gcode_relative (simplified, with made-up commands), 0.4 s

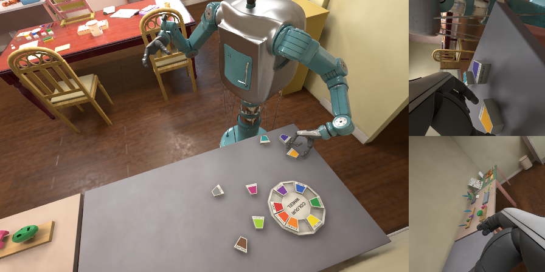R 465 -175 407, 32 94 -14, 92 -34 -19, 96, tips 15 -12 123, 21 106 124, 4 106 125. L 145 441 36, 63 10 -77, -16 99 0, 40, tips 15 -9 124, 15 -84 126, 7 -44 75. Base. Camera 733 652 867, -29 -54 -79, -80 59 -11

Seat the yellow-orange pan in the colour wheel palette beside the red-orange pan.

T2 G91 G1 X8.8 Y0.9 Z-10.3 A0.0 B0.0 C0.0 S24.7
T2 M100 (thumb) 0.0 -10.6 0.0
T2 M100 (index) 0.0 11.3 0.0
